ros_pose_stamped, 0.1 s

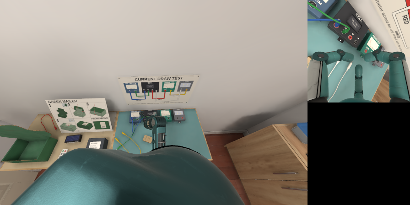R 393 214 130, 58 12 -81, 62 -70 34, 25, tips 0 -21 137, 18 11 136, -18 10 136. Base. Head 31 54. Camera 92 38 847, 50 30 -81, 52 -85 0
pose: {position: {x: 0.3928, y: 0.2142, z: 0.1304}, orientation: {x: 0.872, y: 0.379, z: 0.304, w: 0.061}}
gripper: {position: 0.0252}
thumb: {thumb_x: 0.0000, thumb_y: -0.0211, thumb_z: 0.1366}
index: {index_x: 0.0183, index_y: 0.0106, index_z: 0.1364}
middle: {middle_x: -0.0177, middle_y: 0.0102, middle_z: 0.1363}
base: {forward: 0.0000, left: 0.0000, turn_left: 0.000}
head: {pan: 0.549, tilt: 0.949}

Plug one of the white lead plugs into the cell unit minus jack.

pose: {position: {x: 0.3859, y: 0.2089, z: 0.0829}, orientation: {x: 0.901, y: 0.329, z: 0.279, w: 0.046}}
thumb: {thumb_x: 0.0000, thumb_y: -0.0207, thumb_z: 0.1364}
index: {index_x: 0.0188, index_y: 0.0101, index_z: 0.1366}
middle: {middle_x: -0.0180, middle_y: 0.0103, middle_z: 0.1365}
base: {forward: 0.0002, left: 0.0000, turn_left: 0.000}
head: {pan: 0.548, tilt: 0.949}
